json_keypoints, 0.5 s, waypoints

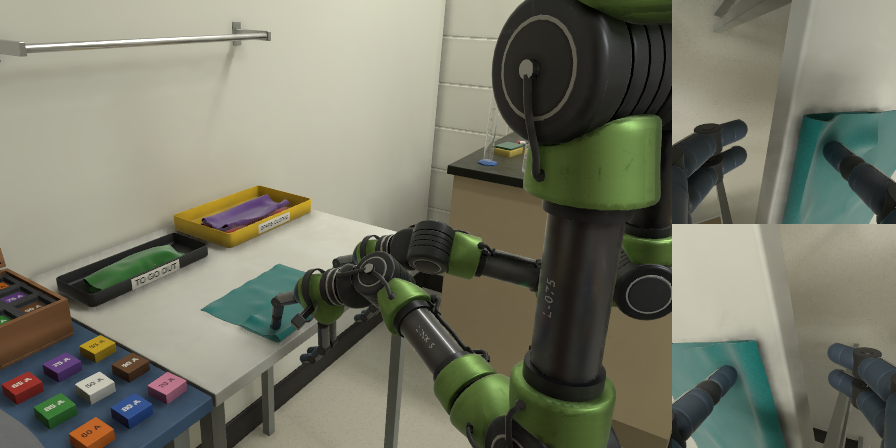R 517 -112 -7, 49 0 -87, -87 9 -49, 71, tips 0 -46 145, 12 42 147, -12 43 147. L 513 71 -3, 49 -1 -87, 87 8 49, 60, tips 0 40 146, 12 -37 147, -12 -37 147. Base. Camera -16 733 549, 52 -77 -37, -82 -57 2
{"right": {"points": [459.0, -111.5, 97.7, 557.2, -116.2, 15.1, 477.7, -107.8, -29.3], "thumb": [0.0, -46.0, 145.4], "index": [11.5, 42.3, 146.6], "middle": [-11.5, 42.7, 146.8]}, "left": {"points": [454.7, 71.1, 101.3, 547.9, 73.8, 15.9, 478.6, 67.2, -22.8], "thumb": [0.0, 39.9, 145.6], "index": [11.5, -36.9, 146.7], "middle": [-11.5, -36.9, 146.7]}, "base": [0.0, 0.0, 0.000]}

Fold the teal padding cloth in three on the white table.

{"right": {"points": [442.9, -112.3, 91.7, 543.2, -116.6, 14.5, 476.6, -109.4, -30.3], "thumb": [0.0, -40.3, 145.1], "index": [11.5, 36.9, 146.2], "middle": [-11.5, 37.3, 146.4]}, "left": {"points": [439.8, 71.2, 94.3, 529.9, 72.8, 10.4, 484.2, 68.3, -20.6], "thumb": [0.0, 21.6, 142.4], "index": [11.5, -22.1, 144.5], "middle": [-11.5, -22.1, 144.5]}}
